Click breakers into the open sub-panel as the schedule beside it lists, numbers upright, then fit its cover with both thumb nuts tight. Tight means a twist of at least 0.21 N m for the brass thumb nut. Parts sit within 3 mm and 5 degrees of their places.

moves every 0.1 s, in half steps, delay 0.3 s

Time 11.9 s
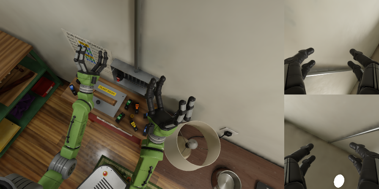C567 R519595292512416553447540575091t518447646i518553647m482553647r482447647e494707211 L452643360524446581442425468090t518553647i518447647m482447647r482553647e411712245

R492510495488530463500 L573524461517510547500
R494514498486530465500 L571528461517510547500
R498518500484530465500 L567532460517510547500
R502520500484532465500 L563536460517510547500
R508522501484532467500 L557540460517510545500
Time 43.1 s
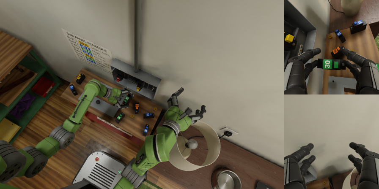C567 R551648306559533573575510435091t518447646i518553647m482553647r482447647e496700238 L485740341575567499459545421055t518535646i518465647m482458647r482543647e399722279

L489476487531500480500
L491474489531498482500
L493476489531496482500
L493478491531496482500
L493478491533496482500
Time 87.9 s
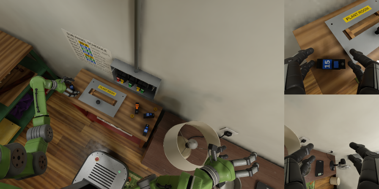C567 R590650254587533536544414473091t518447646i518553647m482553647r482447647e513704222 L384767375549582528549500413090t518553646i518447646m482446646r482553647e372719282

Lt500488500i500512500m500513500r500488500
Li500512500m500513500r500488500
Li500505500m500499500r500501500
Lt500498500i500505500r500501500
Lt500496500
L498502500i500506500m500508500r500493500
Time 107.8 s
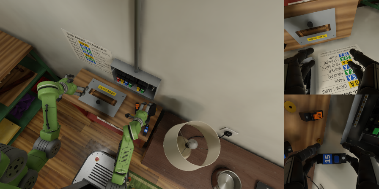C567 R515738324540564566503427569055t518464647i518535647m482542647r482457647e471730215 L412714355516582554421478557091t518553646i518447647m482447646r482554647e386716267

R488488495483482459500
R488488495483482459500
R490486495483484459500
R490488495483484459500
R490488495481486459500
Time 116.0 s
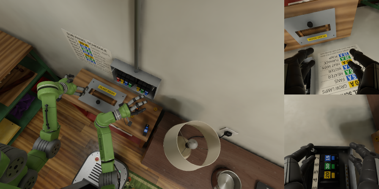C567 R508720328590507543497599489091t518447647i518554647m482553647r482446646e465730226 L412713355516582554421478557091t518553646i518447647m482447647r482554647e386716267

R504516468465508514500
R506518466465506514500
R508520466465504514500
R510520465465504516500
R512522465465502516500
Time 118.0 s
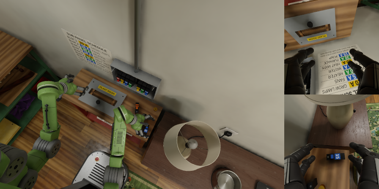C567 R517749299560579487466510406091t518447647i518554647m482553647r482446646e471720232 L412714355516582554421478557091t518553646i518447647m482447647r482554647e386716267

hold
hold
R500526496
R500552494
R500560494
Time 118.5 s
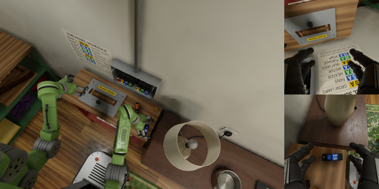C567 R518754298554582482468500405091t518447647i518554647m482553647r482446646e473720235 L412714355516582554421478557091t518553646i518447647m482447647r482554647e386716267

R500550498
R500536498
R500522498
R500510498
hold
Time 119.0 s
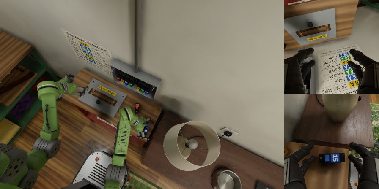C567 R518765298554582482468500405091t518447647i518554647m482553647r482446646e473723233 L412714355516582554421478557091t518553646i518447647m482447647r482554647e386716267

hold
R500502498t500505500i500498500m500498500r500503500
R500504498t500510500i500493500m500492500r500509500
Rt500513500i500489500m500489500r500513500
Rt500508500i500489500m500489500r500513500
Rt500504500i500489500m500488500r500511500
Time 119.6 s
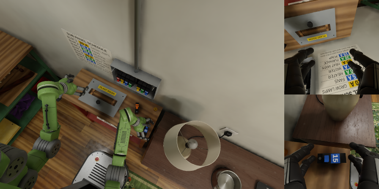C567 R518767298554582482468500405087t518449647i518553647m482553647r482448646e473724233 L412714355516582554421478557091t518553646i518447647m482447647r482554647e386716267

Rt500502500i500495500m500501500r500499500
Rt500503500i500495500
Rt500504500i500496500
Ri500494499m500493500r500508500
Rt500513497i500479495m500477497r500524497
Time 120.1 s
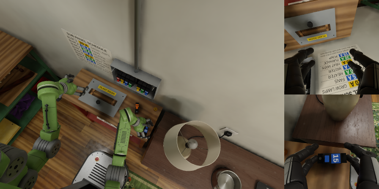C567 R518767298554582482468500405063t518460647i518539647m482546647r482456647e473724233 L412714355516582554421478557091t518553646i518447647m482447647r482554647e386716267

Rt500524493i500465488m500460490r500540490
R500496498t500524492i500466487m500456488r500544487
R498486498t500489503i500517504m500491500r500508500
R498468498m500489500r500509500
R500446498m500487500r500510500
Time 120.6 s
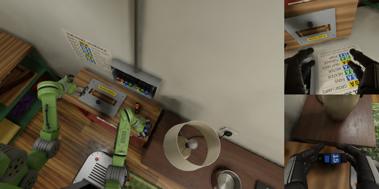C567 R518767298554582482468500405015t518480642i518511640m482544647r482458646e473724233 L412714355516582554421478557091t518553646i518447647m482447646r482554647e386716267

R500430498m500485499r500512499
R500424498m500484499r500514499
R500436498m500483498r500516498
R502466498m500481498r500518498
Rm500480498r500519498
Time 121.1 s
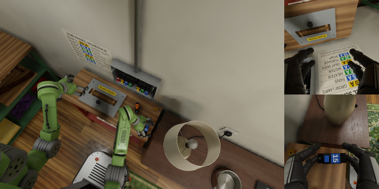C567 R518754298554583483469501405054t518465647i518534646m482544647r482456647e473721234 L412714355516582554421478557091t518553646i518447647m482447647r482554647e386716267

Rm500478497r500520498
Rm500477497r500522497
Rm500476496r500523497
R498498498506504498500m500474495r500525496
R496492498520512497500m500473495r500526496
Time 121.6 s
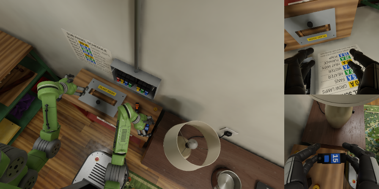C567 R518748298554582482468500405055t518464647i518535646m482543647r482457647e473717235 L412714355516582554421478557091t518553646i518447647m482447647r482554647e386716267

R496488496532518498500m500472495r500528495
R496486496538520500500m500471495r500529495
R494486498538522500500m500470494r500531494
R492486499538522500500m500468493r500532493
R492488501538522502500m500467493r500533493
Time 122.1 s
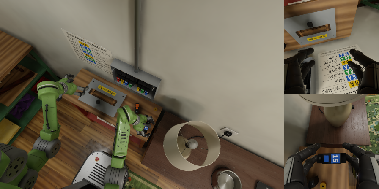C567 R517746298553584491460516410055t518464647i518535646m482543647r482457647e472718232 L412714355516582554421478557091t518553646i518447647m482447647r482554647e386716267

R492488503538522504500m500466492r500534492
R490486503536520506500m500465492r500536492
R488486505536520506500m500464491r500537491
R486486505538522508500m500462491r500538491
R486488507537522510500m500461490r500539490
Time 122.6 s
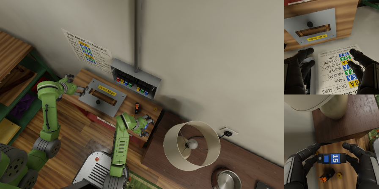C567 R515742299552585510443543430055t518464647i518535646m482543647r482457647e471721224 L412714355516582554421478557091t518553646i518447647m482447646r482554647e386716267

R485488509535520510500m500460489r500540489
R483488509535520512500m500459489r500541489
R483486511535520514500m500458488r500543488
R483488511535520516500m500457487r500544487
R481488511535520516500
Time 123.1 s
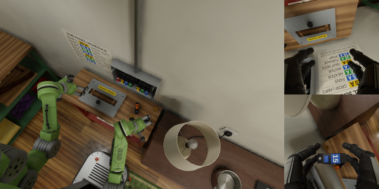C567 R512739302549583526429555456055t518464647i518535646m482543647r482457647e470722217 L412713355516582554421478557091t518553646i518447647m482447647r482554647e386716267

R481488511535518518500m500456487r500545487
R481488513535518518500m500455487
R481488515533518520500
R479488517533518522500
R481488517533516522500
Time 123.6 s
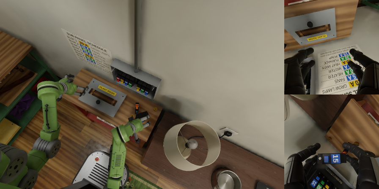C567 R507735306543579544416553488055t518464647i518535646m482543647r482457647e469723211 L412714355516582554421478557091t518553646i518447647m482447647r482554647e386716268

R481490515533516522500e499512486 Le502494504
R481488515532516524500
R479490517532514526500
R479490519530512528500
R479490519530512528500
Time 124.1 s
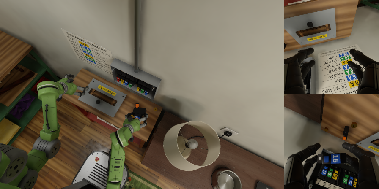C567 R501731311536570561407532518055t518464647i518535646m482543647r482457647e469725207 L412714355516582554421478557091t518553646i518447647m482447646r482554647e386716268

R481490519530512530500
R481492517528512530500
R481490519528512532500
R481490519528510532500
R483492519528508532500
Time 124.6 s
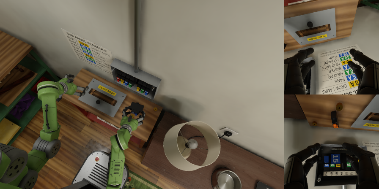C567 R496728317527560575406500534055t518464647i518535646m482543647r482457647e468727203 L412714355516582554421478557091t518553646i518447647m482447647r482554647e386716267

R483492519526508534500
R483492519526506536500
R483492519526506536500
R485494519524504536500
R485494519522504535500
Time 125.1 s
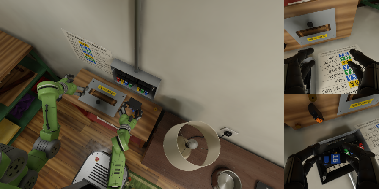C567 R491725323520549585414467539055t518464647i518535646m482543647r482457647e468729200 L412713355516582554421478557091t518553646i518447647m482447647r482554647e386716267

R487494517522502535500
R487496517522502537500
R489496517522500537500
R489496517522500537500
R491496517520498537500
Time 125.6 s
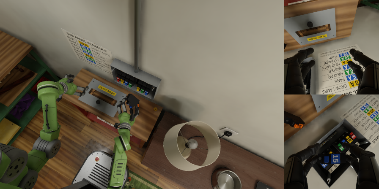C567 R487723329508534594434431530055t518464647i518535646m482543647r482457647e467730199 L412714355516582554421478557091t518553646i518447647m482447647r482554647e386716267

R493498518517496539500
R493498516517496539500
R495498516517496539500
R497498516517494539500
R499498516516492537500
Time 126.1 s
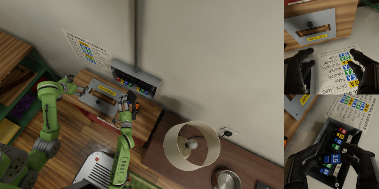C567 R484721335498518598463408516055t518464647i518535646m482543647r482457647e467732201 L412713355516582554421478557091t518553646i518447647m482447647r482554647e386716267

R501500522514492535500
R503500522510492529500
R503500512505496516500
hold
hold
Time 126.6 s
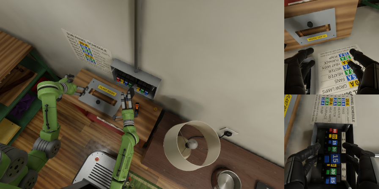C567 R483720340489502599496400502055t518464647i518535646m482543647r482457647e468734204 L412713355516582554421478557091t518553646i518447647m482447647r482554647e386716267

hold
hold
hold
R503504508502500500500
R507504520
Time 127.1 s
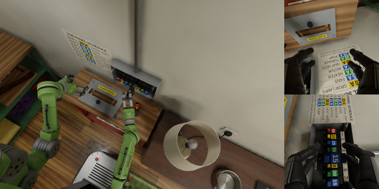C567 R484720341488501599500400501055t518464647i518535646m482543647r482457647e469735206 L412713355516582554421478557091t518553646i518447647m482447647r482554647e386716267

R516502535502502498500
R523500546
R527500546
R523500540
R518502531
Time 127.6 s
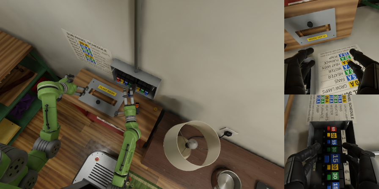C567 R486720347489499599500400499055t518464647i518535646m482543647r482457647e470735211 L412713355516582554421478557091t518553646i518447647m482447646r482554647e386716267

R513502523
R511500517
R509500515
R509500517
R509500521
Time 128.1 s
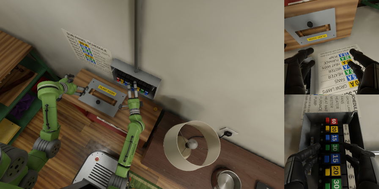C567 R491720356489499599500400499055t518464647i518535646m482543647r482457647e474734221 L412714355516582554421478557091t518553646i518447647m482447647r482554647e386716267

R510500525r500545487
R512502527
R511502523
hold
hold
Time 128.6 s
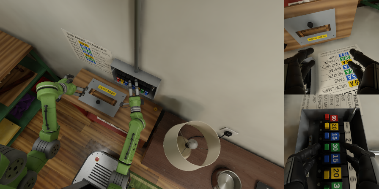C567 R493720359489500599500400500055t518464647i518535646m482542647r482457646e475733225 L411713355516582555421478557091t518553646i518447647m482447647r482554647e386716267

hold
R505502514t500492500i500508501m500462491r500538491
R503502508t500487499i500514500m500467493r500533493
R502502504500498500500t500484500i500517500m500473496r500528496
R500502502t500489500m500475497r500526497
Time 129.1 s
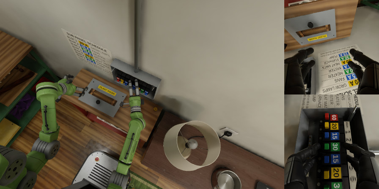C567 R493720359489500599500400500055t518464647i518535646m482542647r482457646e476733226 L411713354516582555421478557091t518553646i518447647m482447647r482554647e386716267

R500502500m500477497r500524498
R498502498m500478498r500522498
R498502498m500480498r500520499
R500502498m500482499r500518499
Rm500484499r500516499
R498502496m500486500r500515500
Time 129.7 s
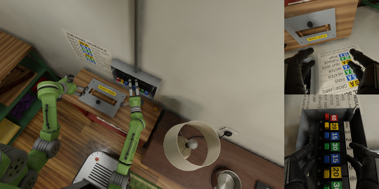C567 R493720359489500599500400500090t518447647i518553647m482543647r482457647e475733224 L412713355516582554421478557091t518553646i518447647m482447647r482554647e386716268

R493502488m500488500r500513500
R488502475m500490500r500511500
R477502458m500492499r500509499
R468500440m500493499r500507499
R464498432m500501500r500496500
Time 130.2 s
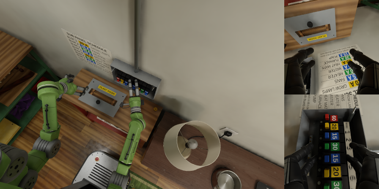C567 R493720359489500599500400500091t518447647i518553647m482543648r482456648e475733224 L412714355516582554421478557091t518553646i518447647m482447647r482554647e386716267

R468500438m500513500r500486500
R482502465m500515500r500485500
R495504490m500512499r500489499
hold
hold
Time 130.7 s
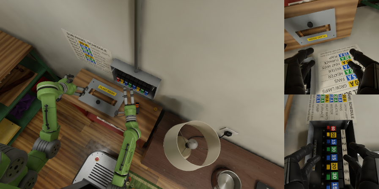C567 R485720344489500599500400500091t518447647i518553647m482542648r482458648e470735210 L411713355516582554421478557091t518553646i518447647m482447647r482554647e386716267

R495498484493502486500 L512528493488496499500t500496500i500503500m500503500r500497500
R490494471486504473500 L525556486476490500500t500491500i500508500m500509500r500492500
R492492465482506467500 L535576482470488502500t500488500i500512500m500512500r500488500
R500494468482506465500 L539582481470490502500i500512500m500512500r500488500
R506496470482504465500 L541586483472490502500t500495500i500512500m500512500r500488500
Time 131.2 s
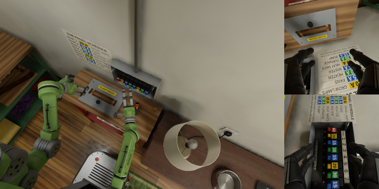C567 R484720343489502599496400502091t518447647i518553647m482553647r482447647e469734207 L413716355516584552420480557089t518552646i518447647m482447646r482553647e386716268

R510494471480502467500 L539586485474490502500t500497500i500512500m500512500r500488500
R514494469480502467500 L537586488474490502500t500495500i500512500m500512500r500488500
R518494469480500467500 L533590488474490502500t500490500i500505500m500505500r500495500
R520494469478498467500 L526592494476492502500t500488500i500505500m500505500r500495500
R524494468478498468500 L520588499480492503500t500496500i500507499m500507499r500493499
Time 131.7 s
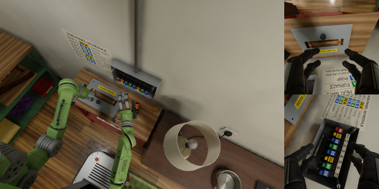C567 R484719335497521598466408518091t518447647i518553647m482554647r482447647e468731202 L423737351509595529415492552060t518540646i518464647m482465647r482536647e389715270

R526496468478498468500 L510554501488496501500t500488496i500524493m500523493r500476493
R528494470476496468500 L504520500496498500500t500498500i500503500m500503500r500497500
R530494468476494468500 Li500495502m500494502r500505502
R532494466476494470500
R534496468476492470500 Li500494501r500506501
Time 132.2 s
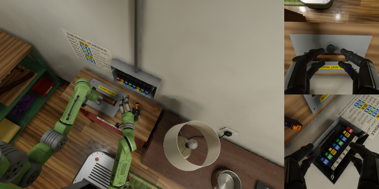C567 R491718326505539592441427534091t518447647i518553647m482554647r482447647e468728202 L429758349505599510411500546033t518528646i518478645m482479645r482522645e393716275

R536496470476492470500
R538496470474490472500
R538494470474490472500
R536494468474488472500
R536496468474488474500
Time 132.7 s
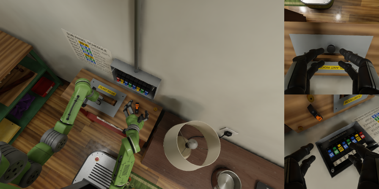C567 R500716318512555582421455542091t518447647i518553647m482554647r482447647e469725206 L429758349505599510411500546037t518527646i518474647m482473647r482527647e393716275

R536496468472488474500
R534496470471486476500
R532496470471486476500
R532494470471484478500
R530494470471484480500
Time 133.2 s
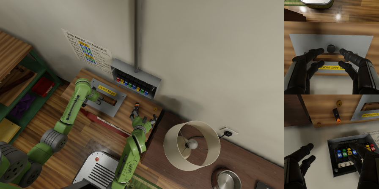C567 R510715310519570569409486540091t518447647i518553647m482554647r482447647e472721212 L429758349505599510411500546038t518527647i518473647m482473647r482527647e393716275

R526496472473486482500
R513500481483490487500
R505500490
hold
hold
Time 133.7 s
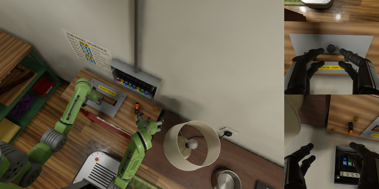C567 R518714302525581553404512526091t518447647i518553647m482554647r482447647e476715218 L429758349505599510411500546038t518527647i518473647m482473647r482527647e393716275

hold
hold
R498504500
hold
hold
hold
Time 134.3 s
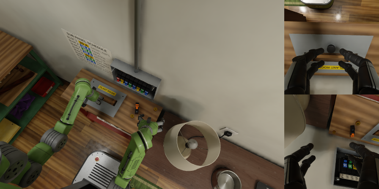C567 R519714301526582551404516524091t518447647i518553647m482554647r482447647e476715218 L429758349505599510411500546038t518527647i518473647m482473647r482527647e393716275

L498522494t500495500i500505500m500506500r500495500
L499544492
L498562494t500495500i500505500r500495500
L500564498t500494498i500510497m500510497r500490497
L500548498t500499500i500501500m500501500r500498500
L500528498
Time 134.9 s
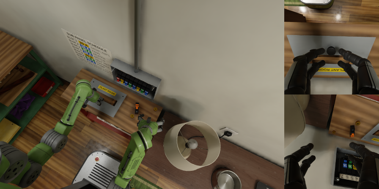C567 R519714301526582551404516524091t518447647i518553647m482554647r482447647e476715218 L429763349505599510411500546031t518523647i518476647m482477647r482524647e393718274

L498514498i500497501m500496501r500503501
L500510498500500500500
hold
Li500499501
L498508498
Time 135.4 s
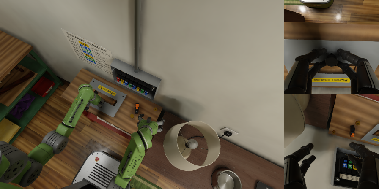C567 R519714301526582551404516524091t518447647i518553647m482554647r482447647e476715218 L429773349505599510411500546025t518521646i518480646m482480647r482520646e392721273

Li500498501
L498504498t500498500i500501501m500503500r500498500
L498494498t500496500i500504500m500505500r500496500
L498484498r500496500
L500484500t500496500i500505500m500505500r500496500
Lt500496500i500504500m500505500r500496500
Lt500496500i500504500m500505500r500496500
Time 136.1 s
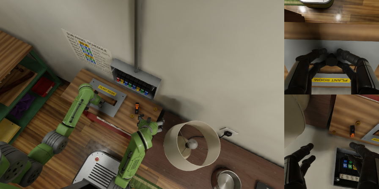C567 R519714301526582551404516524091t518447647i518553647m482554647r482447647e476715218 L429773348505599510411500546022t518519646i518481647m482481647r482519646e392721274

Lt500496500i500505500m500505500r500496500
Lt500496500i500505500m500503500r500496500
Lt500496500i500505500m500500499r500495500
Lt500496500i500505500r500501500
Lt500495500i500506500r500501500
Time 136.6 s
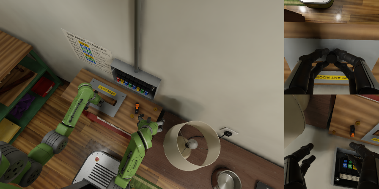C567 R519714301526582551404516524091t518447647i518553647m482554647r482447647e476715218 L429770349505599510411500546009t518513646i518487646m482487647r482514646e392720274

Lt500495500
Lt500499499i500503498r500498499
Lt500489493i500519489m500518492r500481491
Lt500478486i500534477m500533481r500466480
Lt500476485i500536474m500536477r500463476
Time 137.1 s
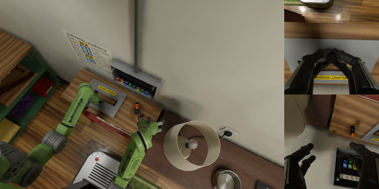C567 R519714301526582551404516524091t518447647i518553647m482554647r482447647e476715218 L429770348505599510411500546000t519508647i518492648m482487646r482513647e392720274

L498500498t499482489i500530481m500525485r500472483
Lt499482490r500473484
Lt498480488i500533478m500527483r500470481
Lt498477485i500537473m500530479r500467477
Lt498474483i500540469m500533475r500464473
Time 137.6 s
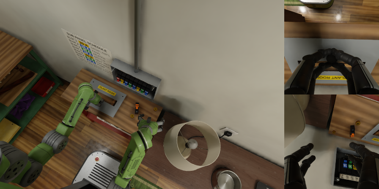C567 R519714301526582551404516524091t518447647i518553647m482554647r482447647e476715218 L429771349505599509411500546000t520504644i518494645m482495643r482506644e392720274

hold
Li500540470
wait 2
L498498498
L498496498
hold
Lt499477485i500537473m500530479r500467477
Lt498475483i500540469m500533475r500464473
hold
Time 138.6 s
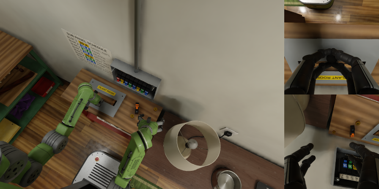C567 R519714301526582551404516524091t518447647i518553647m482554647r482447647e476715218 L429770348505599509411500546000t520504644i518494645m482495643r482506644e392720274

L500492498
L500480498
Re502494504 L498466496e502494502
L495454490
L495454490
L496474494
hold
